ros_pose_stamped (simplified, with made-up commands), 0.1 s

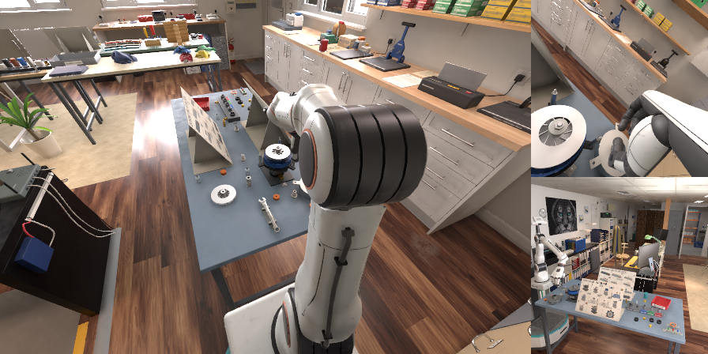R 556 -263 154, 0 -1 -100, 20 -98 1, 5, tips 24 47 155, 25 86 156, 9 61 105, -14 57 94, -31 56 85. Base. Head -22 45. Camera 17 125 689, 66 -27 -71, -37 -93 0
pose: {position: {x: 0.5561, y: -0.2630, z: 0.1540}, orientation: {x: 0.995, y: 0.102, z: -0.002, w: 0.007}}
gripper: {position: 0.0053}
thumb: {thumb_x: 0.0244, thumb_y: 0.0471, thumb_z: 0.1547}
index: {index_x: 0.0251, index_y: 0.0861, index_z: 0.1564}
middle: {middle_x: 0.0087, middle_y: 0.0615, middle_z: 0.1050}
ring: {ring_x: -0.0139, ring_y: 0.0573, ring_z: 0.0941}
little: {little_x: -0.0305, little_y: 0.0556, little_z: 0.0849}
base: {forward: 0.0000, left: 0.0000, turn_left: 0.000}
head: {pan: -0.384, tilt: 0.782}

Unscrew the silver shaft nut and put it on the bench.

pose: {position: {x: 0.5939, y: -0.2336, z: 0.1755}, orientation: {x: 0.985, y: 0.173, z: 0.000, w: 0.005}}
gripper: {position: 0.0056}
thumb: {thumb_x: 0.0244, thumb_y: 0.0470, thumb_z: 0.1543}
index: {index_x: 0.0252, index_y: 0.0857, index_z: 0.1562}
middle: {middle_x: 0.0086, middle_y: 0.0615, middle_z: 0.1051}
ring: {ring_x: -0.0139, ring_y: 0.0572, ring_z: 0.0943}
little: {little_x: -0.0302, little_y: 0.0556, little_z: 0.0851}
base: {forward: 0.0000, left: 0.0001, turn_left: 0.000}
